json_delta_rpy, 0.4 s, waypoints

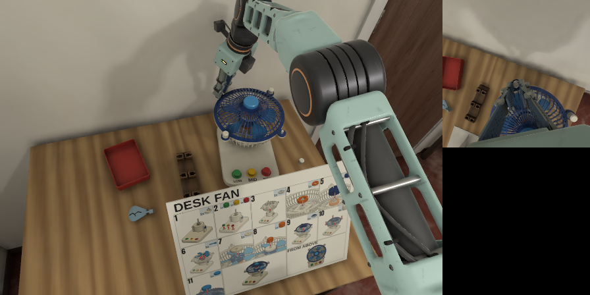R 766 72 178, 20 16 -97, 63 -78 0, 16. Base. Camera 124 242 807, 56 -16 -81, -21 -98 4

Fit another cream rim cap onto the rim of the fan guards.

{"arm": {"position": {"x": 0.0, "y": 0.0, "z": -24.0}, "rotation": {"roll": 0.4, "pitch": -0.2, "yaw": 0.0}, "grip": 0.00}, "base": {"forward": 0.2, "left": -0.5, "turn_left": 0.0}}
